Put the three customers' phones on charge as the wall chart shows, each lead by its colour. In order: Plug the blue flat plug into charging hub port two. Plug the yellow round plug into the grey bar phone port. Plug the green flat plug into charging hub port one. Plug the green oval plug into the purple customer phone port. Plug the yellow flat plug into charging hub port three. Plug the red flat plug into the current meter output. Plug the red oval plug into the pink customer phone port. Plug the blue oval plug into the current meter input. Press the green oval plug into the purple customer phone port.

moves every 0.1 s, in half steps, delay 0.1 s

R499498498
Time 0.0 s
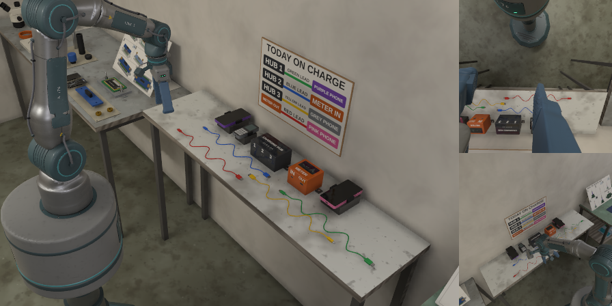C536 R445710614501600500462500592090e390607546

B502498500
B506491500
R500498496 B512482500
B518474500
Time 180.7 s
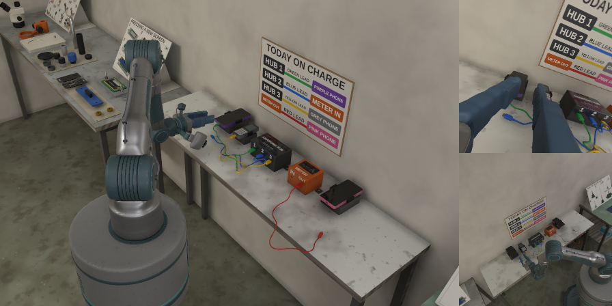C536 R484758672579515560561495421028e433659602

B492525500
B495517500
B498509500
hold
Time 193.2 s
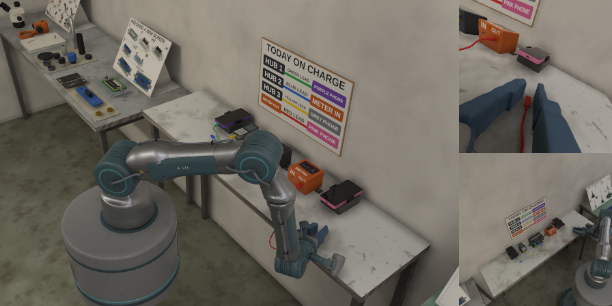C536 R584784537554527580584491447019e521676492

R495502498
hold
R498500501
R496502502
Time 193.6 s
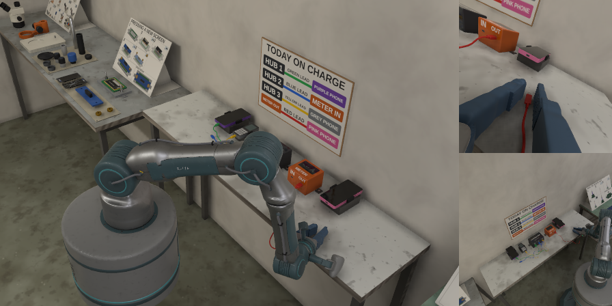C536 R584785536554527580584490447019e521676492

R496502502
R498502501
hold
R498496501
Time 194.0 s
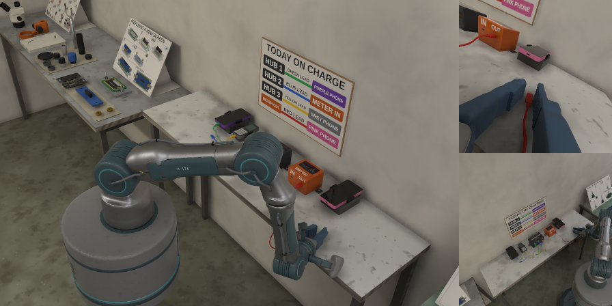C536 R584785536554528579584490446019e521677492

hold
R496496502
hold
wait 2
R496496505500502500495
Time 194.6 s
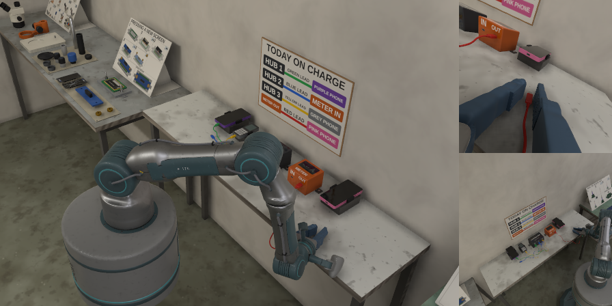C536 R584785536554528580584490447019e521677492

R494498505500502500492
R493500504
R496502502
R498502501
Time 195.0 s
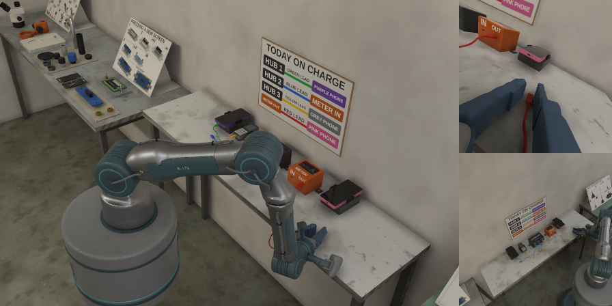C536 R583785537555528579583490446019e521676492

hold
hold
R498498501502498499495
hold
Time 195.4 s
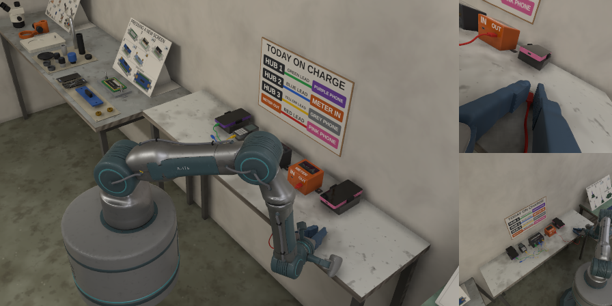C536 R583786537555528579583489446011e521677492

R496498502503500501496
hold
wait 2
R498494501
R498488501
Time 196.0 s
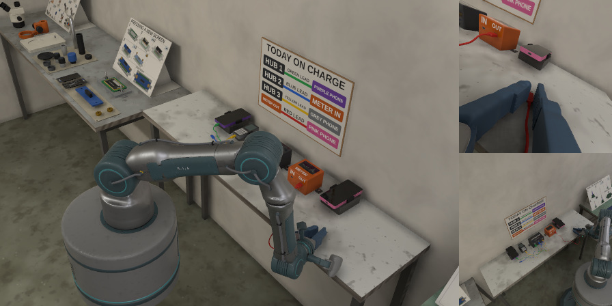C536 R583786537554528579584490446010e521676492

R496476502502500499500
R496460502
R498450501
R498452501
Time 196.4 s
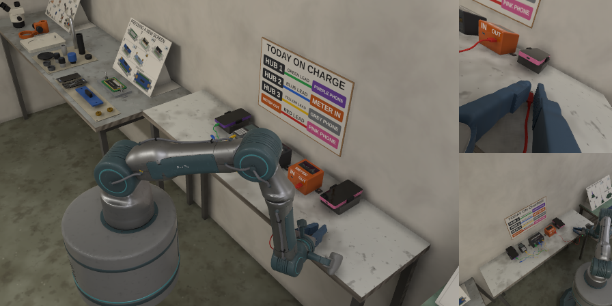C536 R583780537555528579583490446010e519670493

R498464501
hold
hold
hold
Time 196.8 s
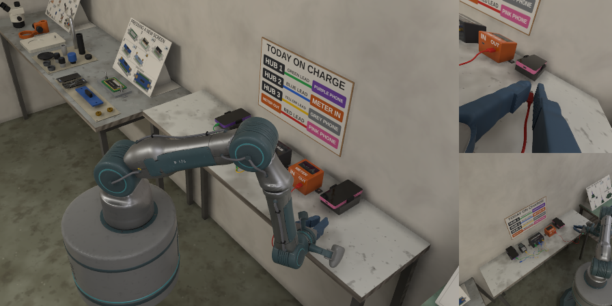C536 R583774537555528579584490446010e518667493

hold
R497492506500502500500
R495488512500506500500
R493484522499512498500
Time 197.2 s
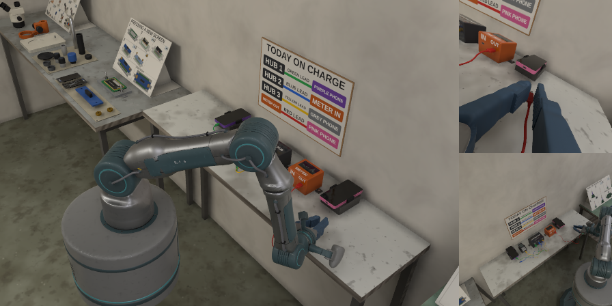C536 R583774538555527579583490445010e517665494

R493484529499516498500
R491486534500520500500
R490490537502522499500
R489498540501522497500
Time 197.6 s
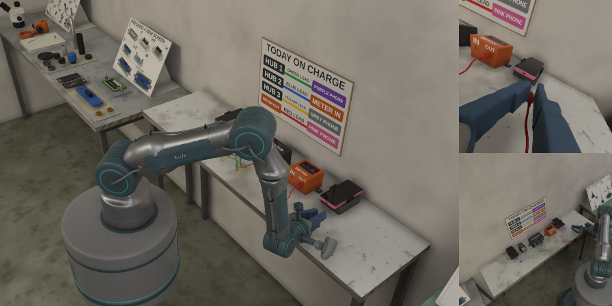C536 R581771544565527571575490435010e517661503

R491504539499522498500
R491510534500522500500
R491512530500520500500
R492512523500514500500
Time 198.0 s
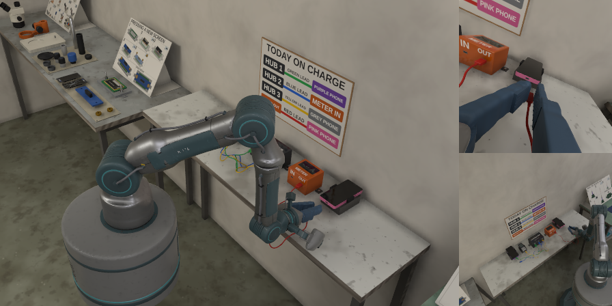C536 R580773552576527559563490423010e519662514

R494508514499508498500
R495502507
hold
hold
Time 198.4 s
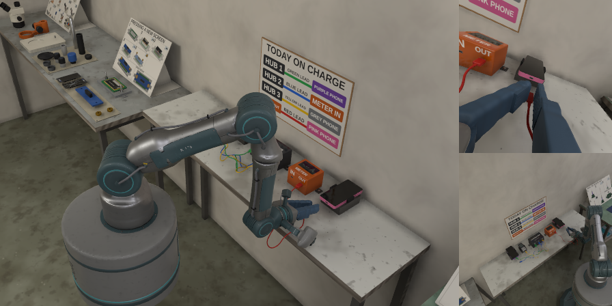C536 R579775554579526555559489420010e520663518

hold
R498498501
hold
R498498501
hold
R498498501
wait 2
R502498504500502500500
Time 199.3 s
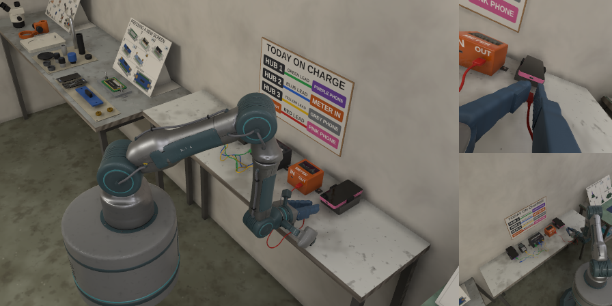C536 R579775554579526555559489420010e520664518

R507498510
R516500517
R520502521
R524502524500502500500
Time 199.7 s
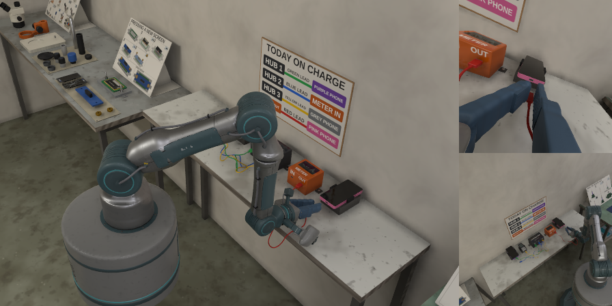C536 R583776557580526555559489420010e520664521

R524500524
R522498520
R516498514
R509496509
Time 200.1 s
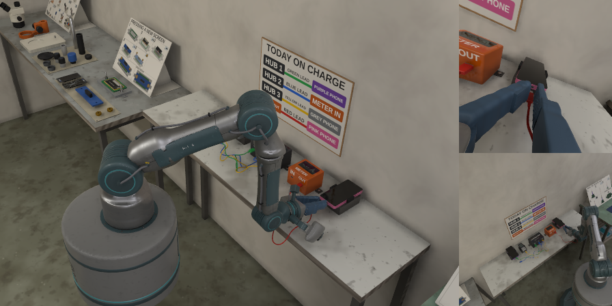C536 R588776561580526554558489419010e520665525

R503498505
hold
R499498503
hold
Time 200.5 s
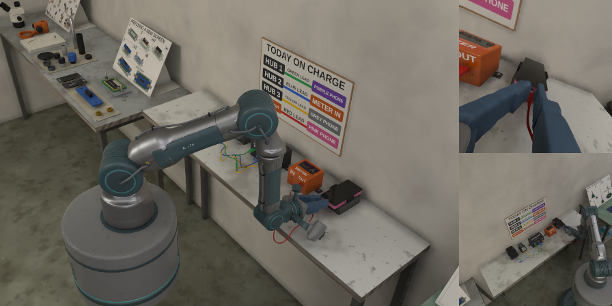C536 R588776562580526554558489419010e521665525

R498496501
hold
hold
hold
R497496499
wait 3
R497498504
R500498504
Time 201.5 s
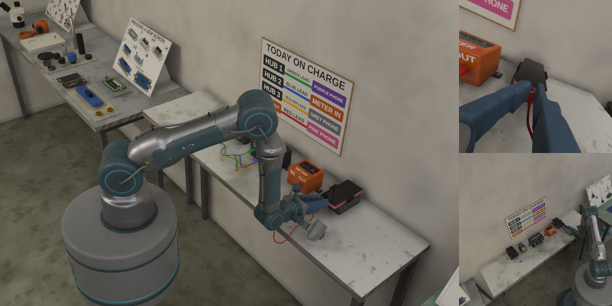C536 R588776562580526554558489419010e520665525

R501498506500498500500
R504498507
R505498506
R505498506
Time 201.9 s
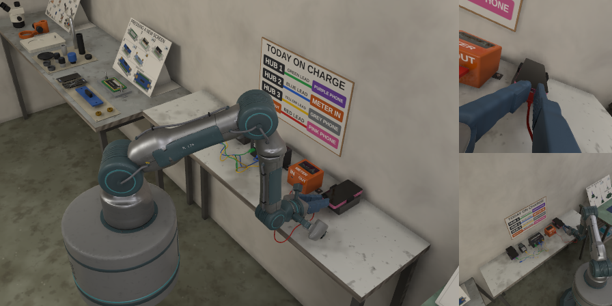C536 R589776563580527554559490420010e521666526

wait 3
R503498505
hold
R503498505499500498500
hold
hold
R505498506
R509498509
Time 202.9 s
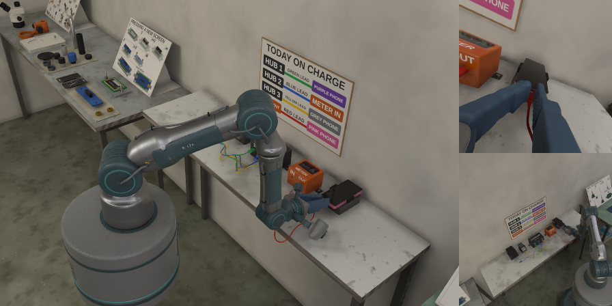C536 R590776563580527554559489420010e521666526

hold
R509498509
hold
R509496509
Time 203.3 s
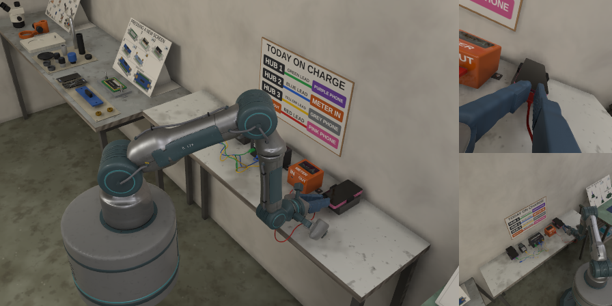C536 R590776564579527554559489420010e521666527

R506496508
R508496507
R509496509
R510496511
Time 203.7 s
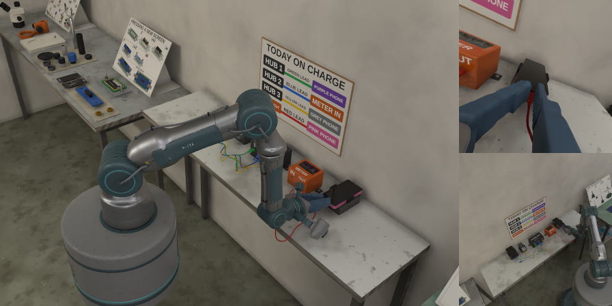C536 R591776564579527554559489420010e520666527

hold
hold
R501498502
R502496504
hold
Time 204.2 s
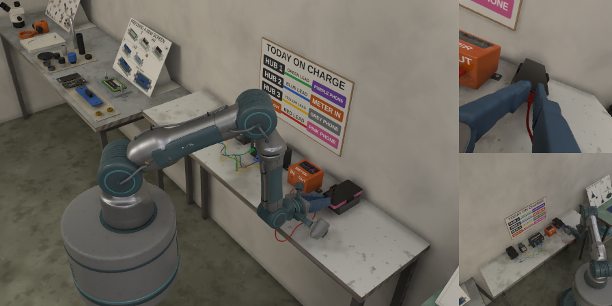C536 R591776564579527554559489420010e521666527

R502496504500500500514
hold
R498498501
R495494498
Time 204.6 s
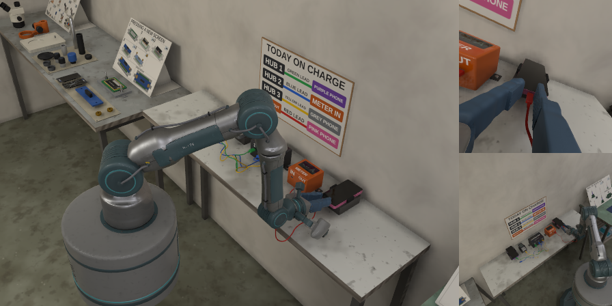C536 R591776564579527554559489420024e520666527

R491490496
R486480491
R479470486
R472456481
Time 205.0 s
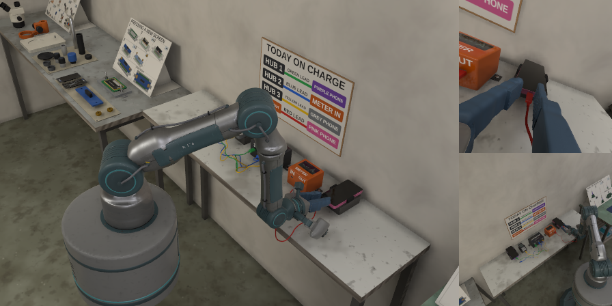C536 R589774563580527554559489420024e519662525

R463450477
R459450474
R457456475
R466470479
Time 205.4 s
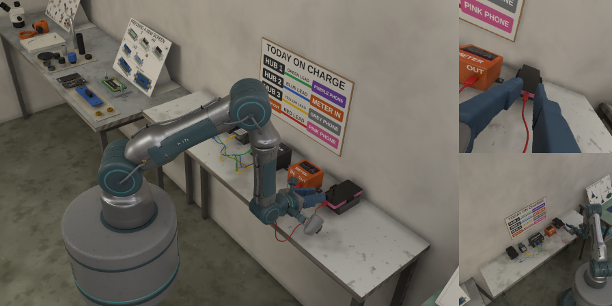C536 R582764557580527554558489420024e513652520

R477482487
R488492495
hold
hold
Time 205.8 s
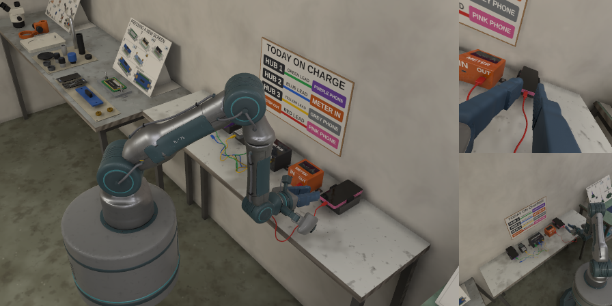C536 R578761554579527554559489420024e512650518

R496496502
B499505500
B496514500
B493525500
B490535500
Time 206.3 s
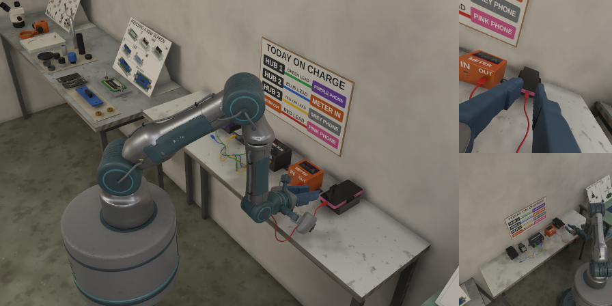C536 R576761557579527554559489420024e508649523

B488543500
B486550500
B485557501
B484562501
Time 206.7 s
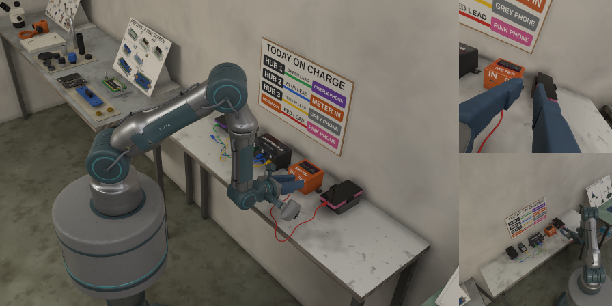C536 R563761573579527554559489420024e495649541

B483565500
B482566500
B482565501
B482562501
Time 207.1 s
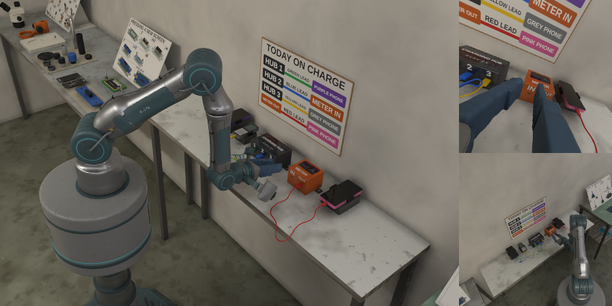C536 R543761600579527555559489420024e477650564

B484559500
B485554500
B487547500
B489538500
